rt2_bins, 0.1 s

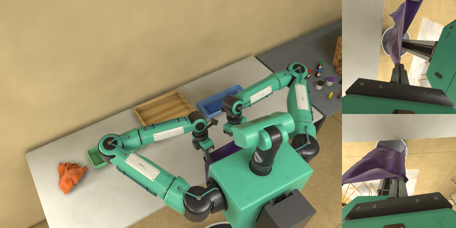R 306 -116 322, -35 -2 -94, 17 -98 -4, 3. L 304 54 321, -34 -10 -94, -94 -4 34, 2. Base. Camera -326 536 1566, 58 -28 -77, -46 -89 -2

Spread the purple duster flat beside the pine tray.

0 131 128 119 128 128 128 255 131 128 119 128 128 127 255 128 128 128
